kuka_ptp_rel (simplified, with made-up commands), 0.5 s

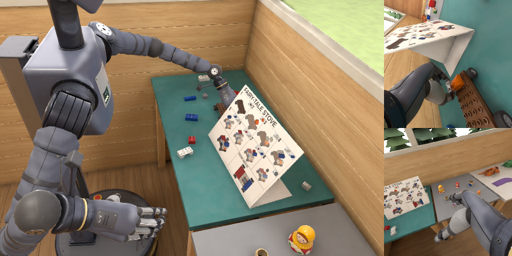R joints -29 38 88 129 -78 98 -142, 259 -441 1142, 30 64 -71, 90 -43 0, 96, tips 15 -12 123, 21 106 124, 4 106 125, -13 107 122, -28 104 102. L joints 53 46 -68 68 104 -39 -93, 655 276 834, 50 6 -87, -13 99 0, 15, tips 14 -26 124, 15 -67 125, 6 -45 63, -10 -43 56, -22 -42 51. Torso joints 730. Base. Camera 324 -821 1723, 9 74 -67, 100 -7 5

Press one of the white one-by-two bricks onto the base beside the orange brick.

R: PTP_REL {A1 0.00, A2 0.05, A3 -0.05, A4 0.02, A5 -0.03, A6 -0.04, A7 0.06}
L: PTP_REL {A1 0.04, A2 -0.46, A3 -0.17, A4 -0.64, A5 -0.34, A6 -0.11, A7 0.53}
L: GRIP(0.3)
